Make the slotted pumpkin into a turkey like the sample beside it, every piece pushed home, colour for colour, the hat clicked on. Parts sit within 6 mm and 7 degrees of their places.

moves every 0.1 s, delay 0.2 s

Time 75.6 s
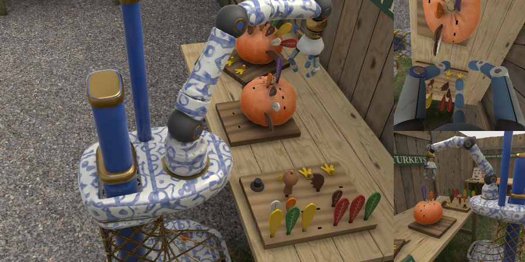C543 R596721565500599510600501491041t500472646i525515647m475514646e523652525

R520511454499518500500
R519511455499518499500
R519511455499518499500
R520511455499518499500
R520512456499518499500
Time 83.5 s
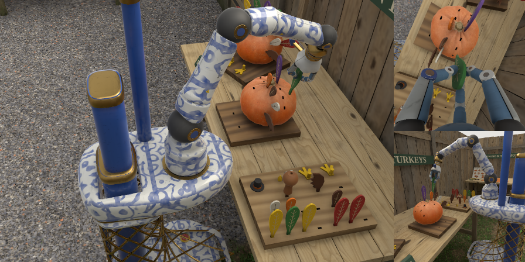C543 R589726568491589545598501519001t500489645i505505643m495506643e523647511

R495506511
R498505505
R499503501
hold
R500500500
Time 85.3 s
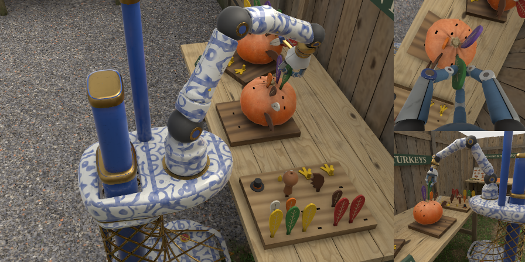C543 R585732581490588546597499523001t500489645i505505643m495506643e523649517

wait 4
R500500500
hold
hold
R499506502
R499512504
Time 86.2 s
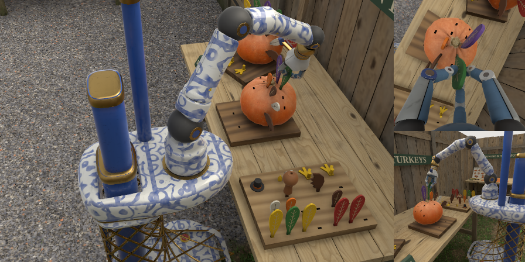C543 R585734581490588546597499523001t500489645i505505643m495505643e524650518

R499514506
R499513505
R499508503499500500500
hold
hold
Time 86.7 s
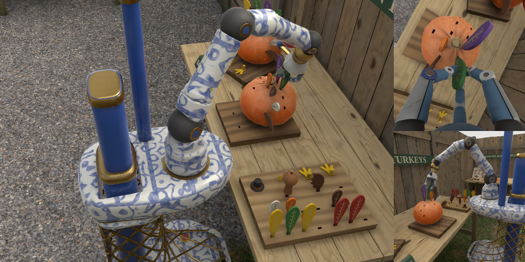C543 R584740584490588546597500523001t500489645i505505643m495506643e526651520

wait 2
R500500500t500512494i488491491m512492492
R500501500t500499500i499500500m501500500
Ri501500500m499500500
Rt500499500i501501500m499501500
Rt500499499i501501499m499501499
R500499500t500498499i502501499m498501499
R500492497t500490500i510504501m491504501
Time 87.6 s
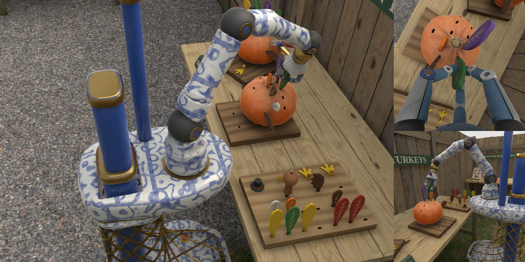C543 R584741584490588546597500522006t500487646i507507644m493507644e526652520

R501483493t500484501i515507502m485506503
R503476489t500488502i514506503m486506503
R503473487t500494501i509504502m490504502
R503474486i505502501
R504478484500500501500
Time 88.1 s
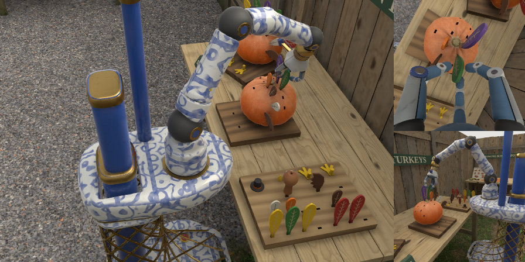C543 R585734581490588546597499522033t500473646i520513646m481512646e524650518

R508485474498503503500
R511491463496507505500
R512497457495510506500
R513501454494512507500
R514504455492514508500
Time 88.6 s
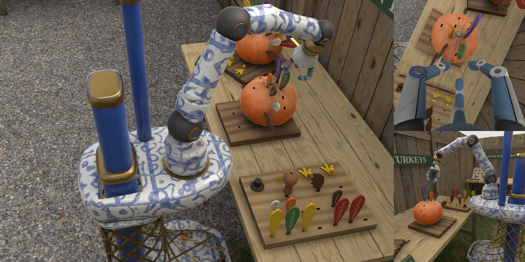C543 R588724568489589544598504517040t500472647i524515647m476514646e522647513

R513506457492514508500
R512507459492514508500
R512507461492514508500
R511508463492514507500
R510509464491514506500
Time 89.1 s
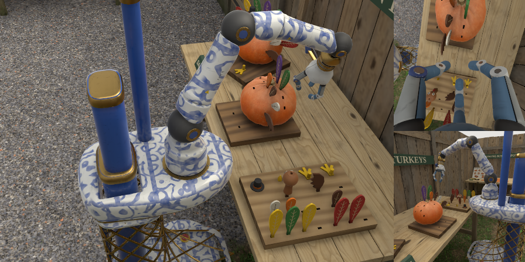C543 R595727544486593535598519490040t500472647i524515647m476514646e526649509

R510508465491514506500e512508503
R510508465491515506500
R510509467491515505500
R510510466491515505500
R510510466491514505500
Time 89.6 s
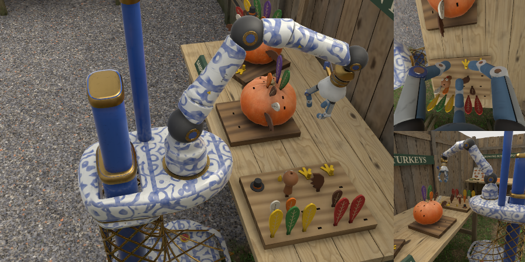C543 R601731523482595525588527460040t500472647i524515647m476514646e533652509

R510510467491514504500
R510510467491515504500
R510511466491515504500
R510512465491515503500
R510512464490515502500
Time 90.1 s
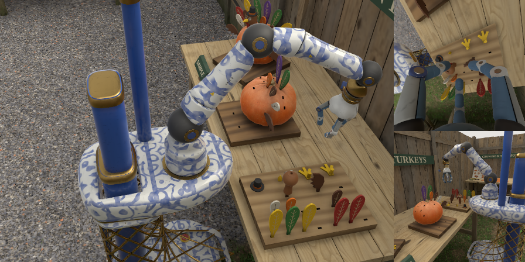C543 R606737504479597514570525433040t500472647i524515647m476514646e542658508

R510513464490514502500
R511514463491515502500
R511516461491515502500
R511518459490515501500
R511521458490514501500
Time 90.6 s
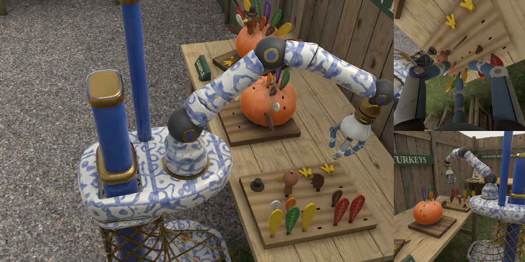C543 R612744484476597504547515413040t500472647i524515647m476514646e551667505

R511523458491512501500
R509524464494509500500
R506523472496505499500
R503518483498502499500
R501512492e504508500
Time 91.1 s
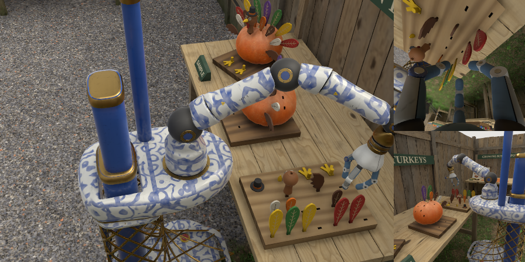C543 R618756462473596495523502403040t500472647i524515647m476514646e562680497

R500506498
hold
R499500500
hold
hold
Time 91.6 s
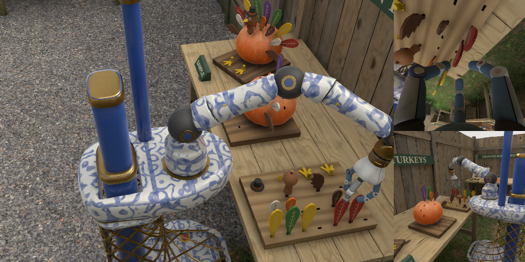C543 R619762457474596494522500402040t500472647i524515647m476514646e564684495

hold
R498510500t500505500i495497500m504497500
R496521500t500511500i491494500m509495500
R495528500t500512500i490494500m510494500
R495530500t500512500i489494500m510494500
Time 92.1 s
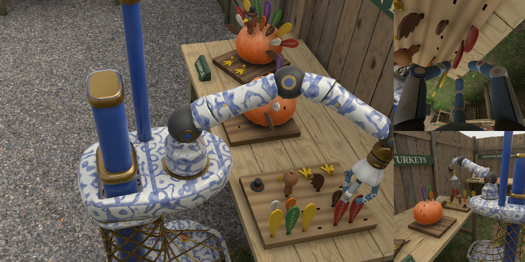C543 R618765457474596494522500402036t500474647i522513647m477513646e564684496

R496525500t500503499i496498498m504498498
R497518499t500512494i484491491m515491491
R499510499t500504500i497498500m503498500
R500503500t500497501m496502502
Ri502499503
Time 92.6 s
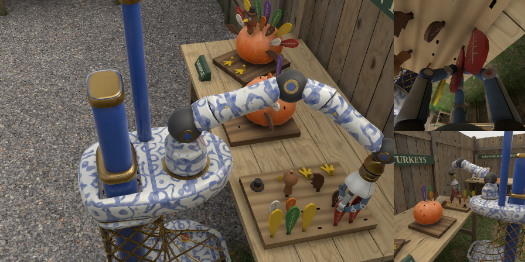C543 R616778457474596494522500402005t500488645i507506643m492506643e566688496

R500499500t500510494i490492492m511493493
R500494500t500522488i477486481m525485482
R500488500t500529482i471482472m532481473
R500481500i474483475
R500476500t500526483i473483475m526483476
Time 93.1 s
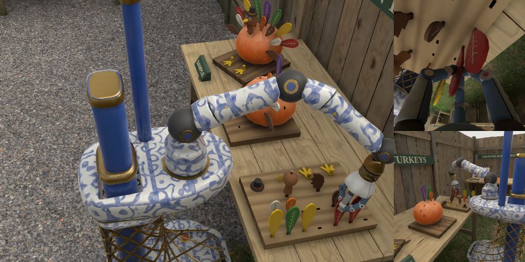C543 R616777457474596494522500402001t500488645i505505643m494505643e566688496

R500475500t500525483i474483475m525483477
R499478500t500524484i475483476m524483478
R500487499t500523485i475483477m524484479
hold
Ri476484478m523484479
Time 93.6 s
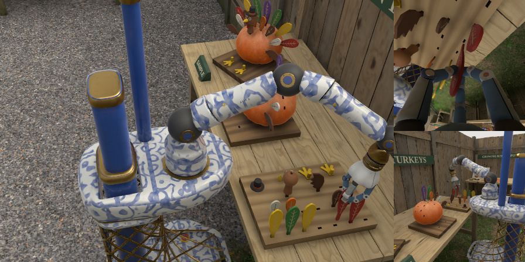C543 R616765457475597494522500402001t500489645i505505643m495506643e563682497

Rm523484480
hold
hold
R499490502501499501500
R498480505502497501500i476484479
R497474511506494500500
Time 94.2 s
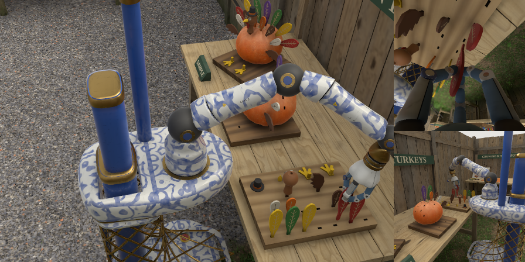C543 R616764457474596494522500402001t500489645i505505643m495506643e563682496

R495472518509490500500t500522486
R493476523511488500500
R492481527512487499500
R492486528513487499500
R492490528513487499500i477484479
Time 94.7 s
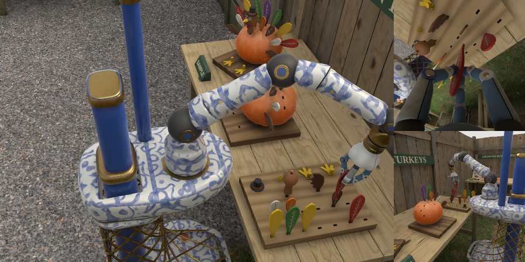C543 R613751466474597504538514408001t500489645i505505643m495506643e558674496

R493493527512487498500m522484481
R493495527512487497500
R492496526513487497500e492491502
R492497525513487497500
R493499525512487496500
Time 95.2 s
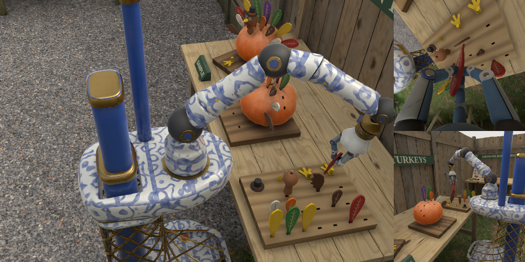C543 R609747482476595519560531426001t500489645i505505643m495506643e552666497

R493499525512487495500
R493500525512487495500
R494500525512488495500
R493501525512488494500
R493502524512488493500
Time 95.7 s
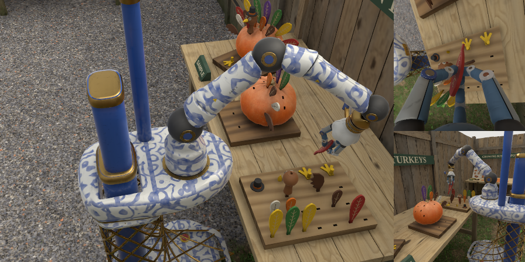C543 R605746496477591535579538452001t500489645i505505643m495506643e547662497

R493502524512488493500
R494503525512488493500
R493504526512489492500
R492504526512489491500
R492505527512489491500
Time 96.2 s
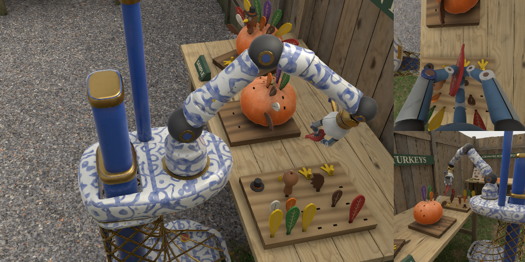C543 R602747510479584549592535481001t500489645i505505643m495506643e544659496

R493506528511489491500
R492507529511490490500
R491508530511490490500
R491509532511490490500
R492511534510492490500
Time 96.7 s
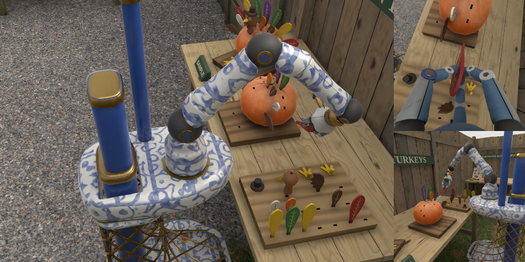C543 R597751526482576562598518506001t500489645i505505643m495506643e542657495

R493511530507494493500
R494510524504497496500e503503508
R496507517502499498500
R497504510
R499502504
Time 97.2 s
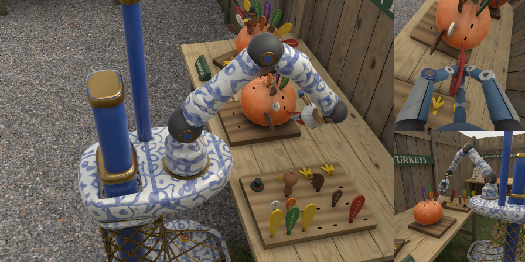C543 R594756543483569570598504520001t500489645i505505643m495506643e544658497

hold
hold
R499500500
hold
hold
hold
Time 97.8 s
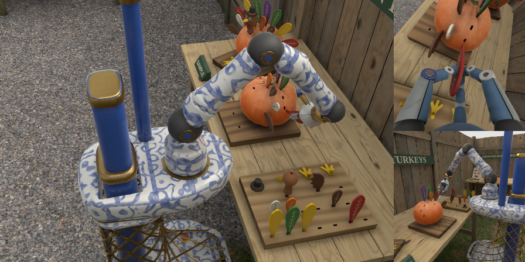C543 R593757545483569570598503520001t500489645i505505643m495506643e544659498

R499498505
R497498509500499499500
R497500509
R499501507
R499502506
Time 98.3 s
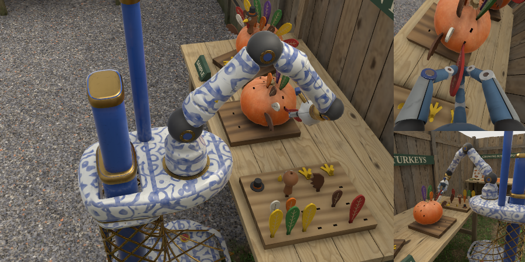C543 R592757547483569570598503521001t500489645i505505643m495506643e543658499

R499503506
R499502505
R499501504
R499501502
hold
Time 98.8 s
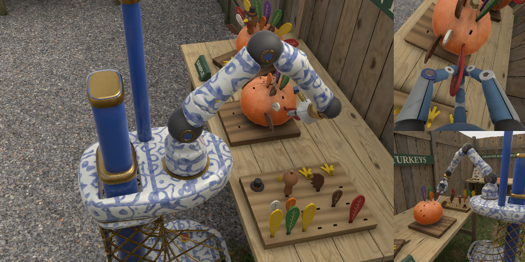C543 R592758550483569570598503521001t500489645i505505643m495506643e544659500

R500500500
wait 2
R499502504
R498504508
R498504509
R498504509
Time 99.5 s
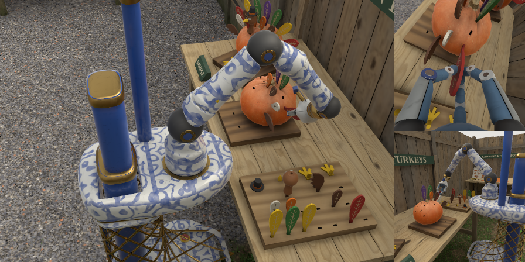C543 R591759551484569570598502521001t500489645i505505643m495506643e544659501

R498504509
R498504509
hold
hold
R500500500
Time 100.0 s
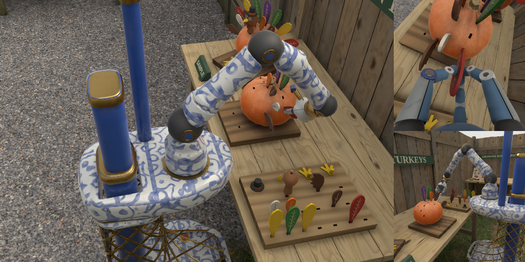C543 R590761556483569570598503521001t500489645i505505643m495506643e545660503

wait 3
Rt500512494i487491491m512492492
R500500501t500499500i499500500m501500500
Ri501500500m499500500
Rt500499500i501501500m499500500
Rt500499499i501501499m499500499
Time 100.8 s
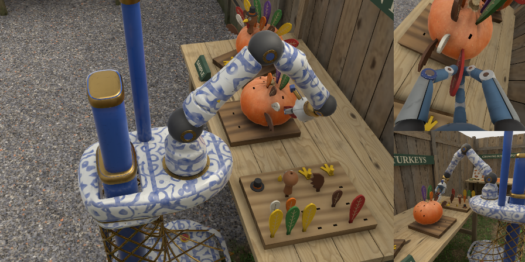C543 R590761557484569570598502521003t500488645i506505644m494506643e545660503

R500499499t500498499i502501499m498501499
R501495493t500490500i510505501m491504501
R503490486t500484501i515507502m485507502
R504485479t500488502i514506503m486506503
R506482475t500494501i510504502m490504502
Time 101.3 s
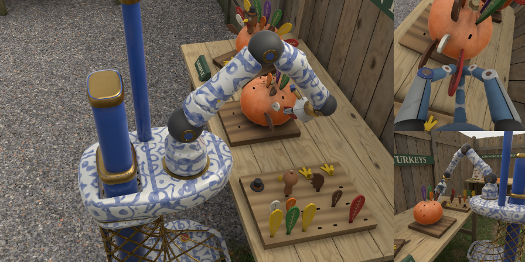C543 R591761556484569570598502521012t500483645i510508644m490508643e544660502

R506482472499500501500i505502501
R505485471498501502500
R503489468495504506500
R503493464491507510500
R502496465489509511500
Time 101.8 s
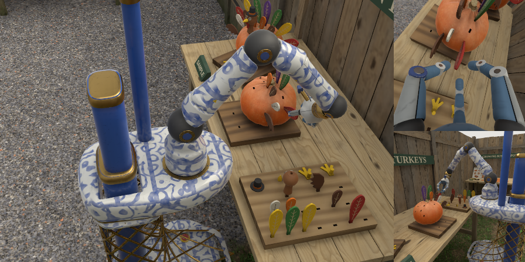C543 R593752544483570569598503520040t500472647i524514647m476514646e541656497

R501498468489509511500
R501498471489509511500
R501499472489510511500
R500500473489510510500
R500500474488510510500
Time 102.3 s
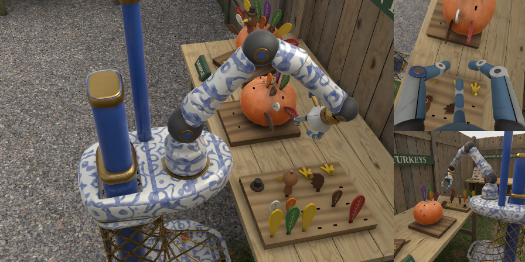C543 R594750523479579558597525501040t500472647i524514647m476514646e540655496

R501500475488510509500e503503506
R501501475488510509500
R500500476488511508500
R500501476488511508500
R500501477488511508500
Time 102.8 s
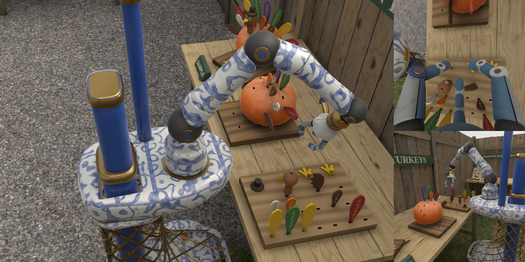C543 R594750508474586545588540475040t500472647i524514647m476514646e542657497

R500501477488511507500
R500501477487511506500
R499502476487511506500
R500502476487512505500
R500502476487512505500
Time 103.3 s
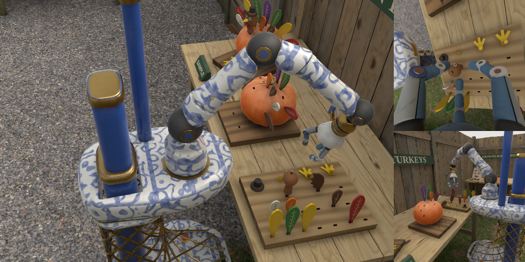C543 R594751495470590531574542447040t500472647i524514647m476514646e544658498

R500502476487512505500
R500503476487512504500
R500503475487512503500
R499504474487512503500
R499505473487512502500
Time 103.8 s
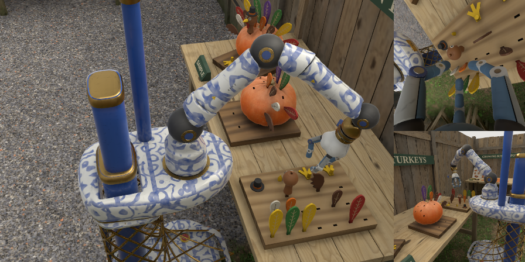C543 R594752481467593516555532423040t500472647i524514647m476514646e546661500

R499505471486512502500
R499506469486512502500
R499508468487511501500
R498511468488510500500
R497512470490508500500
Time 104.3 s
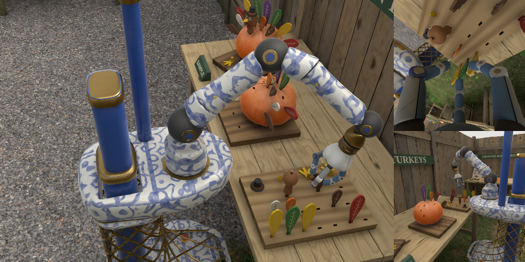C543 R593755465465594500533513406040t500472647i524514647m476514646e550665501

R498513479495504500500
R498511488498501500500
R498507495
hold
hold
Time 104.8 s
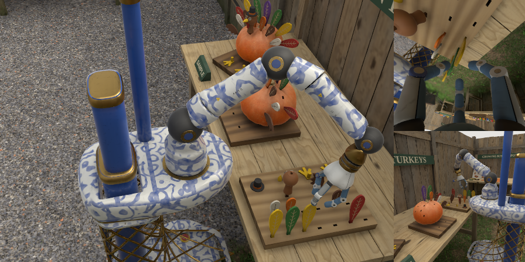C543 R593761452464593492521500402040t500472647i524514647m476514646e555670499

hold
hold
R497510500t500505500i495497500m504498500
R494521500t500511500i490494500m509495500e505507504
R493528500t500512500i489494500m510494500
R494530500t500512500i489493500m510494500
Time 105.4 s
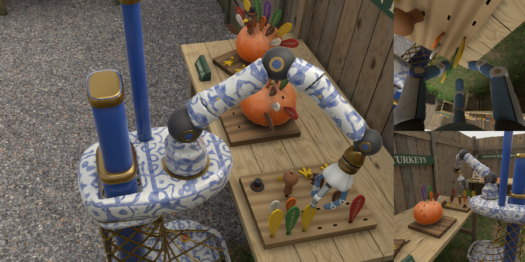C543 R592764451464593492521500402039t500472647i524514647m476514646e555671499

R495525499t500505500i495497500m509495500
R496518499t500505500i495497499m504497500
R498510500t500501500i498499499m501499500
Rt500510495i487492492m510494493
Rt500518490i479487485m520488485
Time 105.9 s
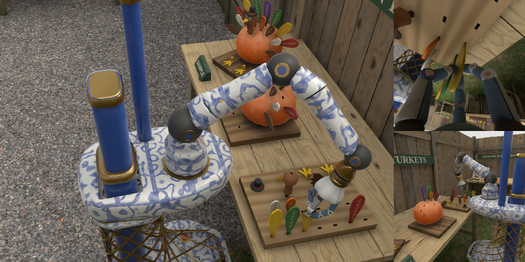C543 R589777451464593492521500402011t500486647i512507647m489507647e559676499

R500498500t500520488i479486484m522487483
R500494500i483487487m517488487
R500488500m517488487
R500481500i484487488
R500476500
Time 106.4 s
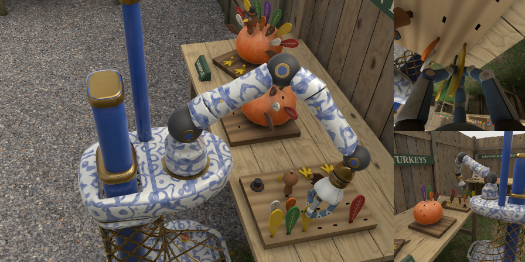C543 R589777451464593492522500402001t500489646i505505644m494505644e559675499

R500475499
R500479499
R500488500i485487488
hold
R500499500
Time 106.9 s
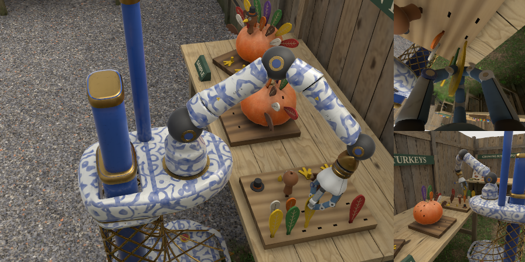C543 R589766451464593492522500402001t500489646i505505644m494505644e555670500

Ri486486489
hold
hold
R500490505501499500500
R500479511502497500500t499518489i487486489m516489488
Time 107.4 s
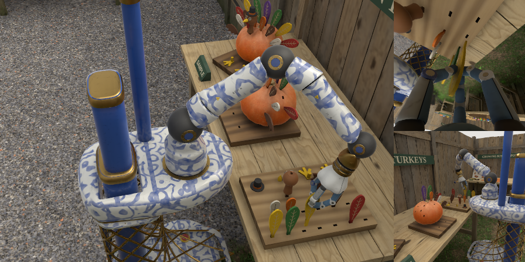C543 R589765451464593492521500402001t500489646i505505644m494505644e554669500

R500470520504494499500t499518489
R501466528507490499500t499518489
R501467533509487499500t499518489i488485489
R501470535510486498500
R501473536510485498500
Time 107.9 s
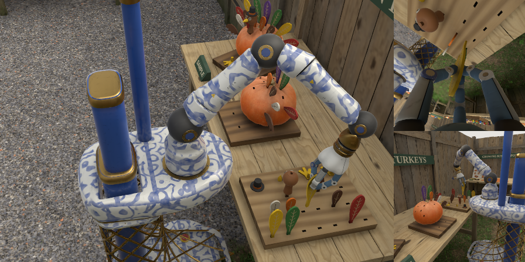C543 R589751461466594495533507406001t500489646i506505644m494505644e547662502

R501476535510485498500
R501479534510485497500t499518489i489485490
R501482534510485497500
R501484534510485497500
R501485533509485497500
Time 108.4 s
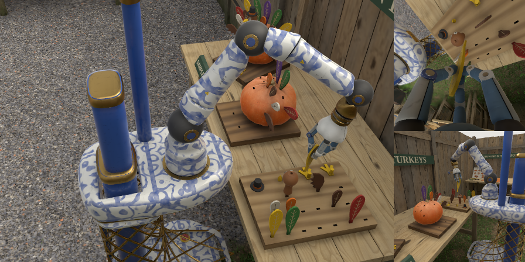C543 R590739479471596502557519420001t500488646i506504644m495505643e535653503

R501487533509485496500t499519489m515488488
R501488534509485496500
R501490534509485496500
R501491534509485495500t499519489i490486491m514487488
R500492534508485494500
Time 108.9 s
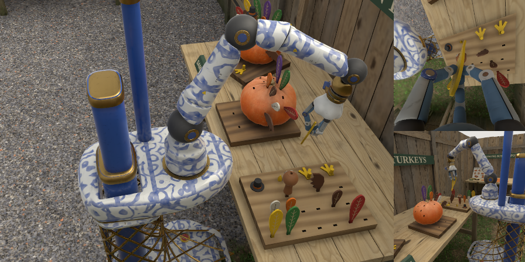C543 R590730500477597511581526447001t500488646i506504644m495505643e528649504

R500493535508485494500
R501495536508485495500
R501497537508485494500
R501499538508485494500t499519489i491486492e495499508
R501500539507485493500
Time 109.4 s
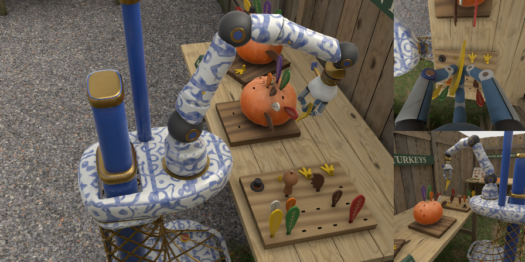C543 R591727519482596519595522476001t500488646i506504644m495505643e524647505

R501503542507485493500
R500505543507486493500
R500509546507486493500t499519489i492486493
R500513547506486493500
R500515542505490494500t499518489i492487493m513486488
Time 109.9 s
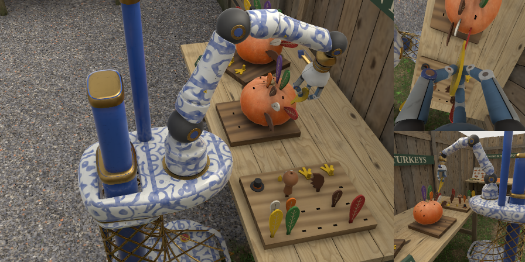C543 R591728543488595527599511507002t500488646i507504645m495505643e522647509

R499515534503494496500
R499512522502497498500t499518489i493488493
R499508512t499518490m512487489
R499505505t499518490i493488494
R500502502t499519489m512486488
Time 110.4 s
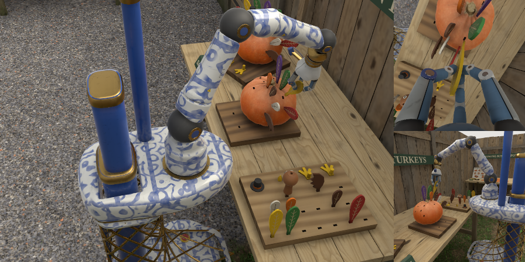C543 R591735561490594532598503521002t500488646i507503645m496505643e525649515

Rt499519489
R500500500
Rt499518489i493489494
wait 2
R500499499500502501500
R501500499501504501500t499519489m512485488
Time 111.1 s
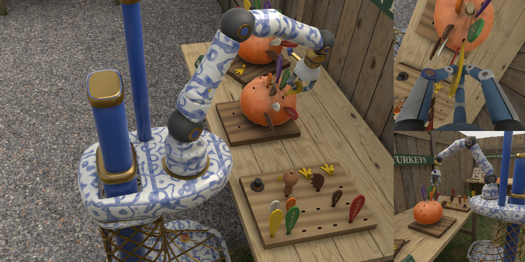C543 R591736562491594532598503521002t500488646i507503645m496505643e525650516

R501500498502505502500
R501500498502505502500
R501500498501504502500
R501500499501503501500
Rt499519489m512484487
